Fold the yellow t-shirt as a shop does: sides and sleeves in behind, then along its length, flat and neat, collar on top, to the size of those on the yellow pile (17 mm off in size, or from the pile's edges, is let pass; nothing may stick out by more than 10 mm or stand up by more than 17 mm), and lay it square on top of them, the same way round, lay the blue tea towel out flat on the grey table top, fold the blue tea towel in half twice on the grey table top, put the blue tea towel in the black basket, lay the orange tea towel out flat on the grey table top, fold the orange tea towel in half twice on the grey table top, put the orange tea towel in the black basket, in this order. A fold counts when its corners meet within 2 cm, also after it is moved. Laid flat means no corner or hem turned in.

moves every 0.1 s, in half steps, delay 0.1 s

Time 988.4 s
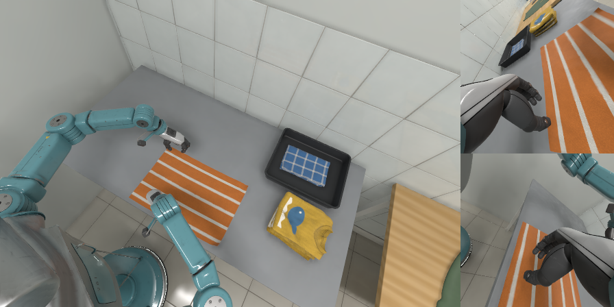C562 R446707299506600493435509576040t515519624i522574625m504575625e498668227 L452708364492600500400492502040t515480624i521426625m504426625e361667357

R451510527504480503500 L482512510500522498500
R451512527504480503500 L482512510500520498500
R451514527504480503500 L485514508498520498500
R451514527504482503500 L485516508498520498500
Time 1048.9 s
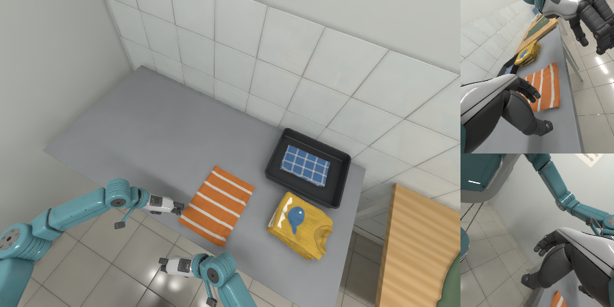C562 R468706248479598503403479513055t515512624i521582625m504582625e535670185 L454705294505600500400505494055t515488624i521419625m504418625e366670262

R523500511498518498500 L507500505500490502500
R528500514498522498500 L511500506500488502500
R530500517499526496500 L513500508500488502500
R532500519499528496500 L513502508500486502500
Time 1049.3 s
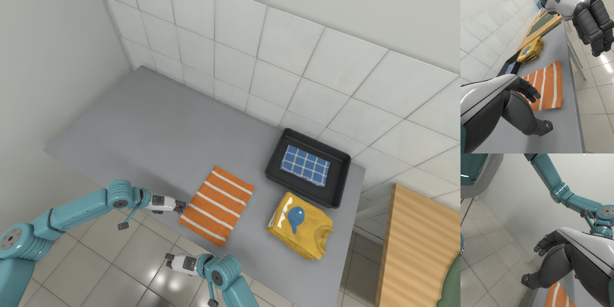C562 R473706250482598504405481526055t515512624i521582625m504582625e537669182 L456705295504600500401504488055t515488624i521419625m504418625e367670262

R534498519497530495500 L513502508500484500500
R534498519496530497500 L513502508500484500500
R534500519499530496500 L513502508500486502500
R533500521499530496500e510480489 L513502508500486502500
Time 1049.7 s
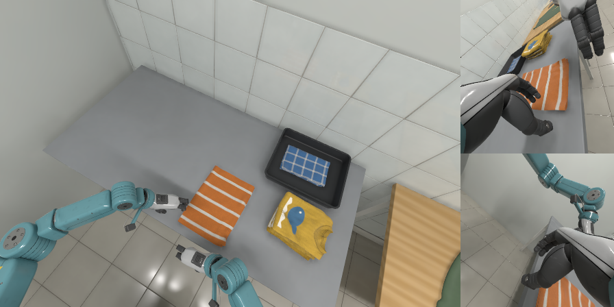C562 R479705254485599505411485544055t515512624i521582625m504582625e540667180 L458705296504600500402504478055t515488624i521419625m504418625e369669262

R531500521497530495500 L513502508500486502500
R531500521497530495500 L513502506500484502500
R531500521499528496500 L513504506500484502500
R529500522499528496500 L513504508500486500500
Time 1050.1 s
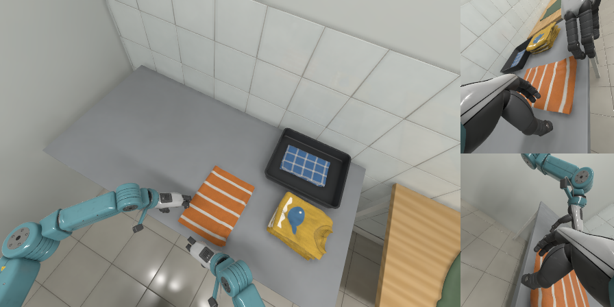C562 R487706259490599506425489565055t515512624i521582625m504582625e541663178 L461706298502600500406502466055t515488624i521419625m504418625e373668262

R527500522497530495500 L513504508500486500500
R527500524497530495500 L513504506500484502500
R527500524499530496500 L513504506502484502500
R527500524499530496500 L513504506502486502500
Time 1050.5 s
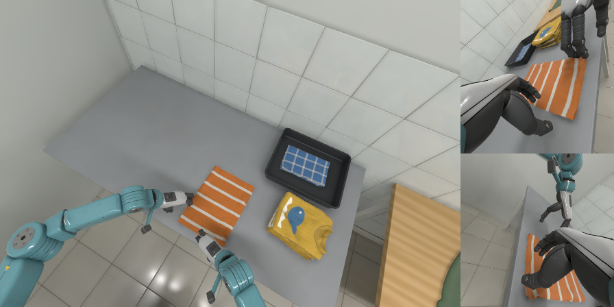C562 R492706263494600505438492578055t515512624i521582625m504582625e542660178 L464706299502600500409501458055t515488624i521419625m504418625e376668262

R525500524499530496500e495480509 L513504506500486502500
R525502524498530498500e495482509 L513504506500484500500
R525502524498530500500 L513506506500484500500
R524504526498530500500 L513506506500484500500
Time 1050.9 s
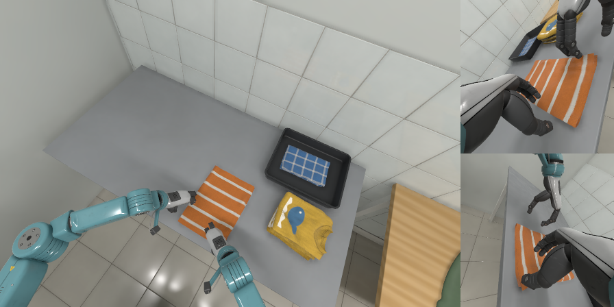C562 R499706269498600505459495591055t515512624i521582625m504582625e541657180 L467707301500600500416500446055t515488624i521419625m504418625e379668262

R524506526498532498500 L513506506500484500500
R524510526498532500500 L511508506500484500500
R523512526498532500500 L511510506500486500500
R523514526496532499500 L514512504500486500500
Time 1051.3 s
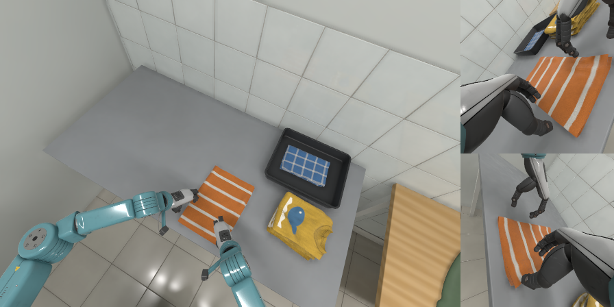C562 R503707274499600503478496598055t515512624i521582625m504582625e538656183 L469709302500600500422500438055t515488624i521419625m504418625e383668262

R521514525498530500500 L513510506500484500500
R521516525498530500500 L512510504500484500500e517496496
R521516525498528498500 L512510504500486500500e515498496
R517514523498526498500 L510510503502488500500e515500496
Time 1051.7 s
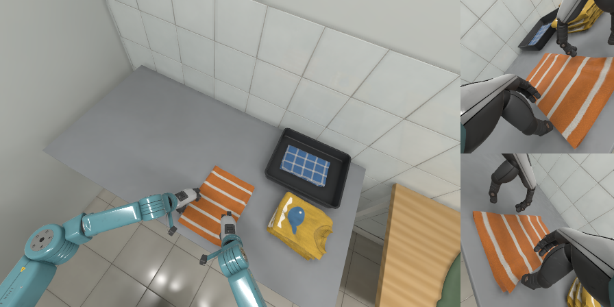C562 R509710280499600501504499600055t515512624i521582625m504582625e534657187 L472711303500600499430500428055t515488624i521419625m504418625e387668261

R513512518498522500500 L508510503500488500500e514502498
R510508516500516500500 L506506503500490500500
R506506511500512500500 L506506501500494500500
R505504507500508500500
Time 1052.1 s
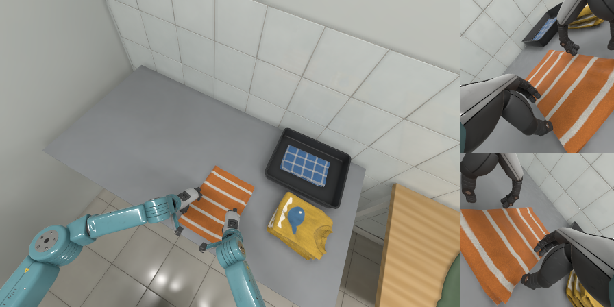C562 R512713284500600500520500598055t515512624i521582625m504582625e530657191 L474713304500600500437500423055t515488624i521419625m504418625e390668261

R503502505500504498500 L502502500500498500500
R502502502500502498500
R500500500
hold
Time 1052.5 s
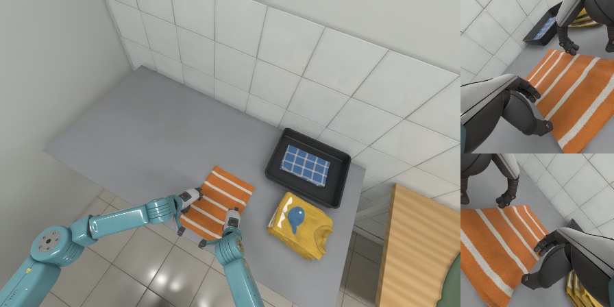C562 R513714285500600500525500597055t515512624i521582625m504582625e529658192 L475713304500600500438500421055t515488624i521419625m504418625e391668260

hold
hold
hold
L500500502
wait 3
R500506500 L502506500
R500514500e498500502 L502514500
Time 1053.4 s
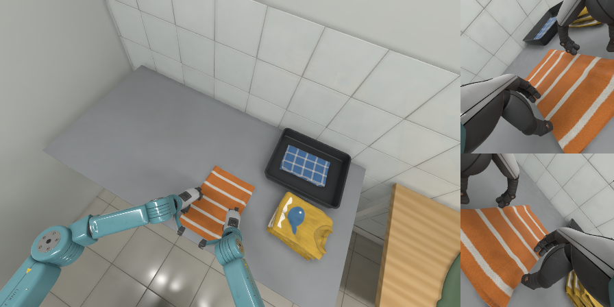C562 R513713285500600500525500597055t515512624i521582625m504582625e529658192 L475713304500600500438500421055t515488624i521419625m504418625e391668260

R500522502 L500522500
R500526502 L500526500
R500528500 L500528500
R500528500 L500528498
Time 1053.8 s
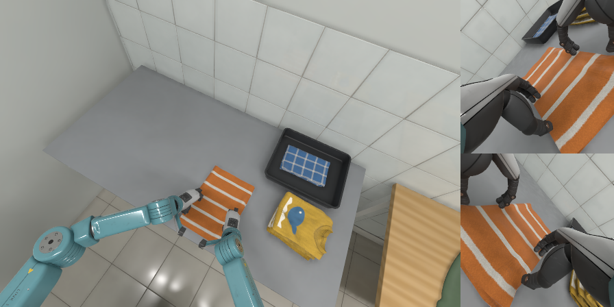C562 R513717285500600500525500597055t515512624i521582625m504582625e529659192 L475718304500600500438500421055t515488624i521419625m504418625e391670260

R498522500 L500522498502500500500
R498518500 L500518500
R500510500
L500504500
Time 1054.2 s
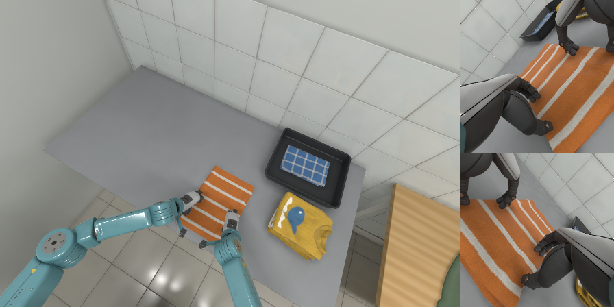C562 R512722285500600500525500597055t515512624i521582625m504582625e528662193 L475722304500600500438500421055t515488624i521419625m504418625e391673259

hold
R500500500
hold
R500502500 L500502500
R500504500 L500504500
R500506500 L500506500
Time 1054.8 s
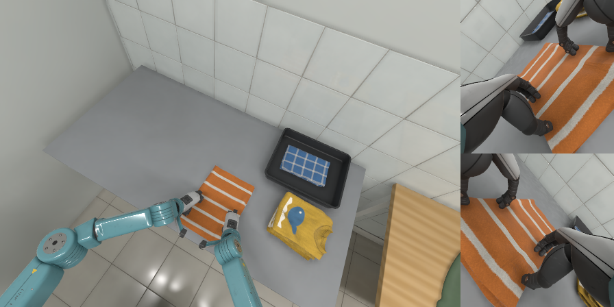C562 R512723285500600500525500597055t515512624i521582625m504582625e528662193 L475723304500600500438500421055t515488624i521419625m504418625e391673259

R500506500 L500506500
R500504500
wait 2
R500504498 L500502500
R498506498 L500504498
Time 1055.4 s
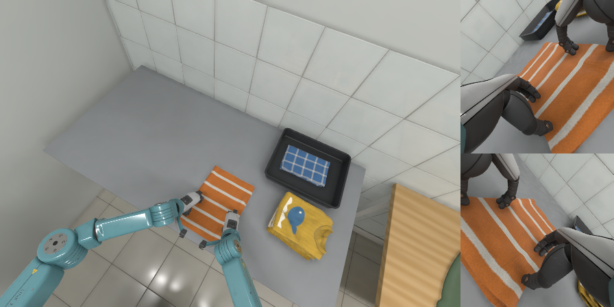C562 R512724285500600500525500597055t515512624i521582625m504582625e528662193 L475724304500600501438500421055t515488624i521418625m504418625e391674259

R497506493 L497506495
R496506489m501500500 L493506491
R494508485 L492506487
R492508483 L490506482m500501501
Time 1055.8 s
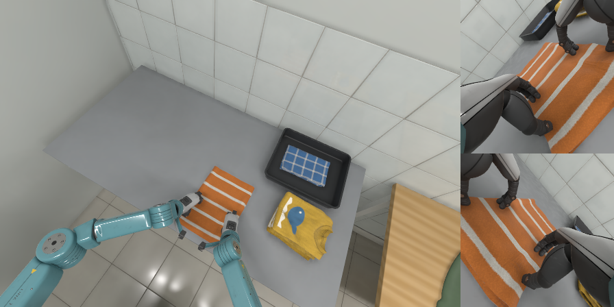C562 R512724284500600500525500597055t515512624i521582625m504582625e529662192 L475724303500600501438501421055t515488624i521418625m504418625e390674259

R491508480m500499500 L491508480t500500501
R491508480 L490508482
R491508480m500499501 L488508482t501501501
R491508480 L489510480
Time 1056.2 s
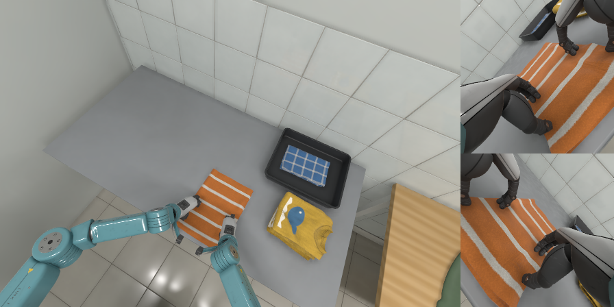C562 R510724280500600500525500597054t515513624i521582625m505582625e531662190 L473724299500600501438501421054t515487625i521418625m504418626e387675260

R491508480t500498501 L489510480
R491508480498500502500 L488508482
R491508480m499498500 L488508482t501503500
R491508480t500498500 L491508480
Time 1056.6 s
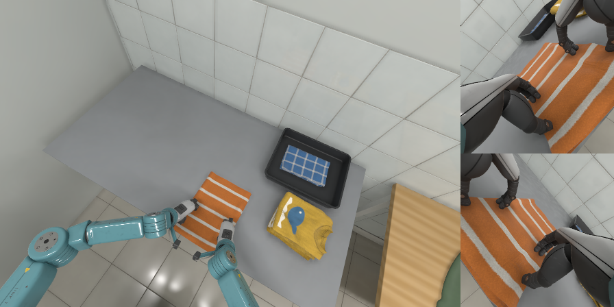C562 R508724277500600500525500597055t515512625i521582625m505582626e533662188 L471724295500600501438501421054t515487625i521418625m504418626e384675260

R491508478 L489508480
R491508478 L488508482t501502499
R491508480 L490508482m501501499
R492508483 L490508484t500502499
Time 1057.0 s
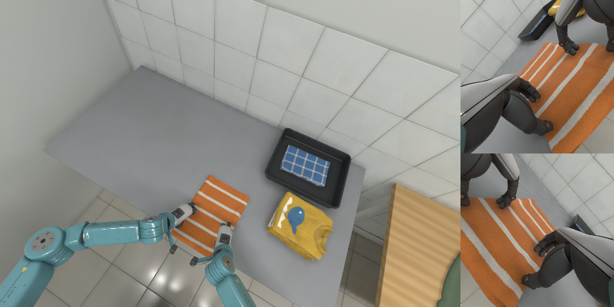C562 R506724273500600500524500597055t515511625i521582625m504581625e535662186 L469724292500600501438501421055t516489624i521418625m504418626e381676260

R494508487m501500500 L492508487
R495508491t501499500 L495508491t500501500
R497508493
Lm499500501
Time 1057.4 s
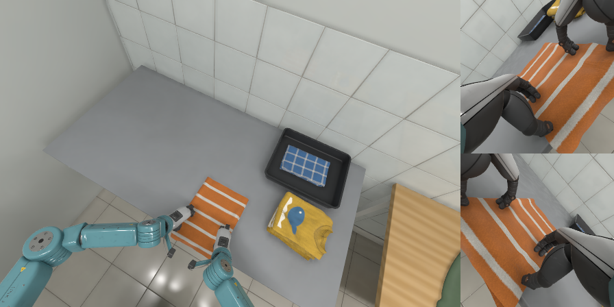C562 R505724271500600500525500597055t515511625i521582625m504582625e536662185 L467724289500600501438501421056t515489624i521418625m505419625e379677260

Rt501500499 Lt500500501
hold
hold
Lm500499500
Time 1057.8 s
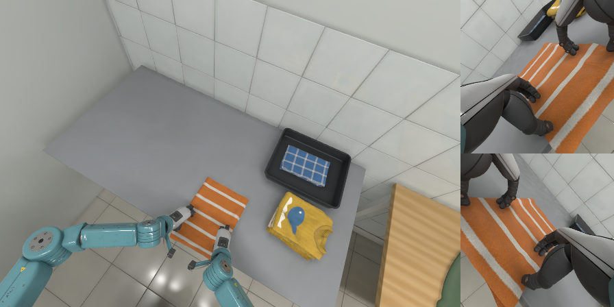C562 R505724270500600500525500597055t515511624i521582625m504582625e536662185 L467724289500600501438501421055t515489624i521418625m504419625e379677260

hold
Rt500500501
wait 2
R500506498 L498506500
R500502500500500500500 L498502500
R498494498502500500500 L498494500500500498500
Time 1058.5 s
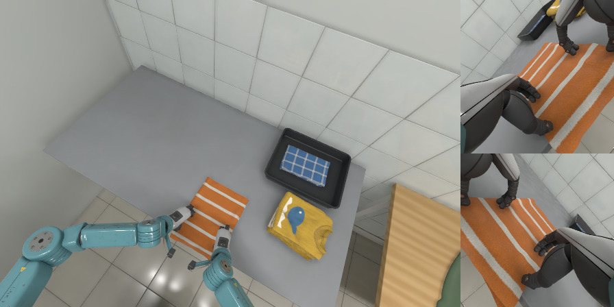C562 R505724270500600500525500597055t515512625i521582625m504582625e536662185 L467724289500600500438500421055t515488625i521418625m504418625e379677260

R498486498504500499500m499499500 L498484500502500498500
R498480498508500497500 L496476497507502495500
R499478494512500498500m500501500 L495476495509500491500t500499500
R496480487517500496500m500501500 L491480491514500488500
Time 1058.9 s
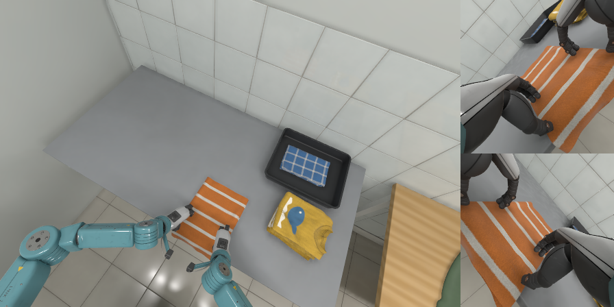C562 R505721270501600505525495597055t515511625i521582625m504581625e537661183 L467720289503600504438505422056t515489625i521418625m504418625e378676261

R490484482523500493500 L488484484518500487500
R487486476525500494500 L485486478520500485500
R486488472527500494500 L482488473521500483500
R485492467527500494500e516516474 L480492471521500483500
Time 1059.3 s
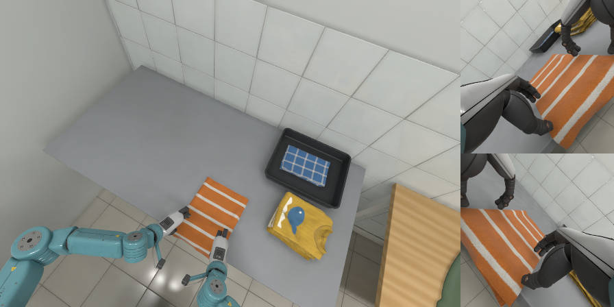C562 R503717266505598521524478595055t515511625i521582625m504582625e541662178 L465717286513598517439522424055t515488625i521418625m504418625e371678260

R483496467527500494500 L480496469523500483500
R484498469527500494500 L482498471523500483500
R486502472527500492500 L486502472523500483500e470524487
R486504472527500492500 L486504474523500481500
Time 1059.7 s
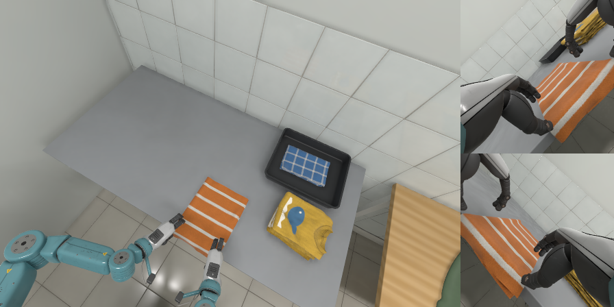C562 R500715260510591541523458588055t515511625i521582625m504582625e545667173 L461715280526591533443542429055t515488625i521418625m504418625e362683258

R486506472529500492500 L486506472523500481500
R486508470529500492500 L486508472525500481500
R484510471529500492500e496540485 L488508472525500481500
R486510474531500493500e494538487 L488510474525500481500
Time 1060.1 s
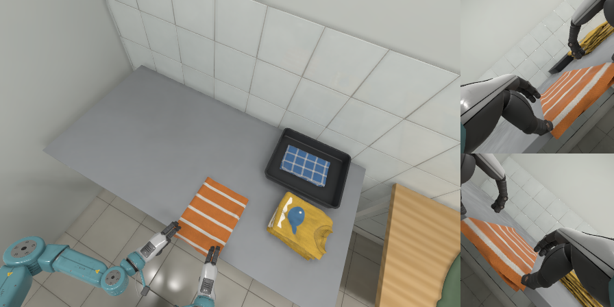C562 R497716255515579559520439577055t515511625i521582625m504582625e545676168 L458716274538579548451561438055t515488625i521418625m504418625e357690254

R487512476531500493500 L489510476525500479500
R489512478531500493500 L491512480525500479500
R492514483530500490500 L492514485525500481500e491530478
R494516489529500492500 L494516489525500481500e497526481
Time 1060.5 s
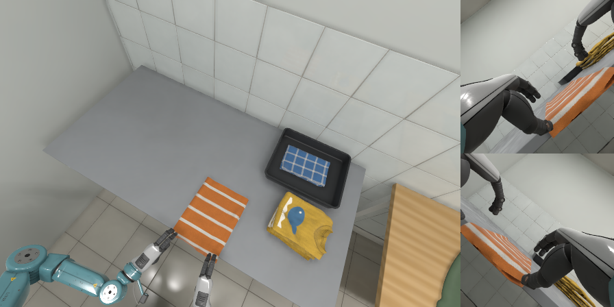C562 R494718250519563576516422561056t515511625i521582625m504582625e543685165 L457718270548563561461578451055t515488625i521418625m504418625e353698248

R495520493529500492500 L495518491523500481500e499526480
R499524494529500492500 L495524493523500481500e503526480
R499530494527500492500 L495528495523500483500
R499530494525500494500 L497530495520500485500
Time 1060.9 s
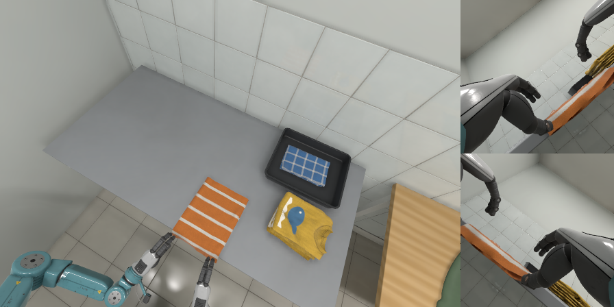C562 R494722249522544587511410542056t515511625i521582625m504582625e540692164 L456721268555545570472590465055t515488625i521418625m504418625e353704244

R501528496521500495500 L496530497518500487500
R500524498517500496500 L498524498514500488500
R500520498513500496500 L498518500511500492500
R500514498508500497500 L500512500507500495500
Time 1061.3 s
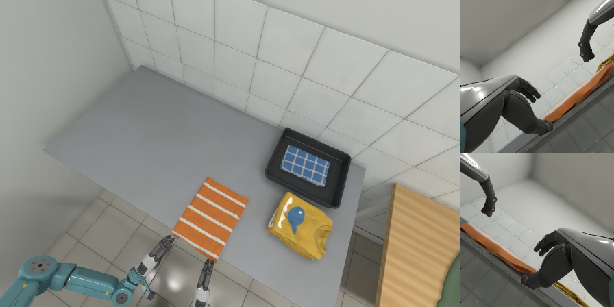C562 R494727248523530593507404529056t515511625i521582625m504582625e535699165 L455726268559530575481595477055t515488625i521418625m504418625e355708241

R500508500504500499500e493502507 L500508500505500497500
R500502500502500500500
hold
hold
